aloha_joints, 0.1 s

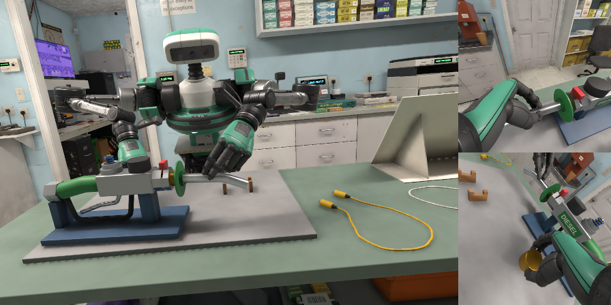R joints 118 61 -112 120 69 -48 42, 516 -144 64, -1 1 -100, 89 45 0, 39, tips 15 19 124, 24 74 125, 6 73 125, -10 41 57, -22 40 52. L joints 94 41 -79 83 81 -41 51, 681 63 143, 3 -60 -80, -100 5 -7, 6, tips 16 -31 124, 23 -49 124, 7 -56 125, -10 -41 59, -22 -41 54. Torso joints 177. Base. Camera 1233 111 329, -97 0 -26, 2 100 -9
[1.641, 0.717, -1.384, 1.453, 1.412, -0.718, 0.886, 0.07, 0.016, -0.031, 0.124, 0.023, -0.049, 0.124, 0.007, -0.056, 0.125, -0.010, -0.041, 0.059, -0.022, -0.041, 0.054, 2.053, 1.058, -1.957, 2.094, 1.200, -0.846, 0.730, 0.41, 0.015, 0.019, 0.124, 0.024, 0.074, 0.125, 0.006, 0.073, 0.125, -0.010, 0.041, 0.057, -0.022, 0.040, 0.052, 0.177, 0.000, 0.000, 0.000]

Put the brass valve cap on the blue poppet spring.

[1.644, 0.717, -1.384, 1.455, 1.409, -0.720, 0.890, 0.00, 0.015, -0.038, 0.122, 0.023, -0.049, 0.124, 0.006, -0.051, 0.123, -0.010, -0.041, 0.059, -0.021, -0.041, 0.054, 2.115, 1.046, -1.906, 2.012, 1.430, -0.866, 0.472, 0.26, 0.018, 0.047, 0.117, 0.022, 0.060, 0.122, 0.006, 0.060, 0.121, -0.010, 0.041, 0.057, -0.021, 0.041, 0.052, 0.176, 0.000, 0.000, 0.000]
